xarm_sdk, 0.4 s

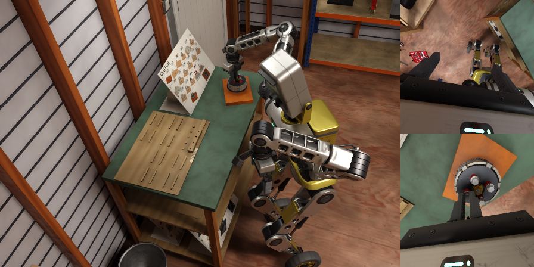R 118 -584 130, -1 1 -100, -89 -46 0, 11. L 283 287 466, 0 0 -100, 0 -100 0, 110. Base. Camera 550 981 1527, -9 -66 -75, -97 24 -10
right.set_servo_cartesian([117.6, -584.0, 129.7, 179.8, 0.5, -62.3])
right.set_gripper_position(83)
left.set_servo_cartesian([283.0, 287.0, 466.2, -179.9, 0.0, 0.0])
left.set_gripper_position(850)
base.move(0.0, 0.0, 0.0)

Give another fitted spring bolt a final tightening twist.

right.set_servo_cartesian([117.6, -583.9, 128.7, 180.0, 0.0, -80.3])
right.set_gripper_position(4)
